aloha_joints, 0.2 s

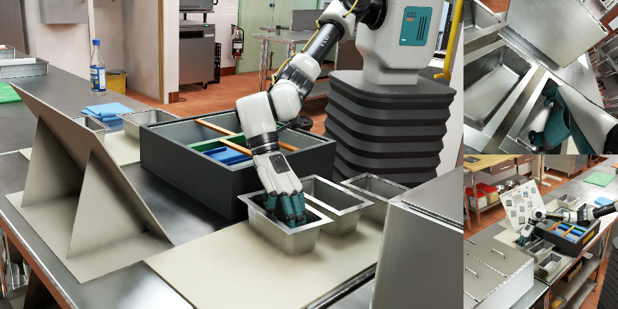R joints 32 40 63 54 -77 -42, 517 -507 942, -8 -4 -100, 90 42 -9, 74, tips 15 12 124, 22 111 122, 4 91 125, -13 113 120, -19 34 62. Torso joints 447. Base. Camera 1330 -777 1395, -92 18 -35, 18 98 4
[0.564, 0.690, 1.106, 0.942, -1.336, -0.738, 0.77, 0.015, 0.012, 0.124, 0.022, 0.111, 0.122, 0.004, 0.091, 0.125, -0.013, 0.113, 0.120, -0.019, 0.034, 0.062, 0.447, 0.000, 0.000, 0.000]

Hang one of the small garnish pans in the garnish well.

[0.563, 0.690, 1.107, 0.942, -1.336, -0.737, 0.79, 0.015, 0.007, 0.124, 0.022, 0.117, 0.119, 0.004, 0.091, 0.125, -0.014, 0.117, 0.118, -0.018, 0.033, 0.062, 0.447, 0.000, 0.000, 0.000]
